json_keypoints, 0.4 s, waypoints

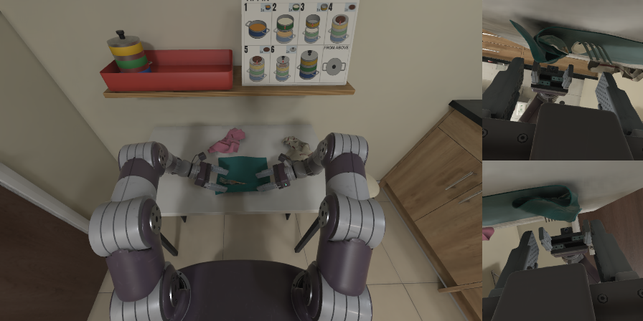R 473 -82 46, -1 89 -45, -100 -1 2, 60. L 481 72 46, -1 -89 -46, 100 0 -2, 82. Base. Head 0 48. Camera 22 0 690, 67 0 -74, 0 -100 0
{"right": {"points": [475.0, -188.4, 100.6, 513.5, -81.3, 45.4, 433.4, -81.7, 46.8]}, "left": {"points": [482.4, 179.0, 100.7, 532.5, 72.2, 45.2, 430.4, 72.2, 46.9]}, "base": [0.0, 0.0, 0.000], "head": [-0.001, 0.838]}

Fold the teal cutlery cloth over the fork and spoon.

{"right": {"points": [475.0, -182.9, 82.8, 513.8, -75.9, 27.7, 433.8, -76.2, 28.9]}, "left": {"points": [481.8, 170.0, 81.5, 533.5, 62.7, 27.3, 429.1, 62.8, 28.3]}, "base": [0.1, 0.0, 0.000]}
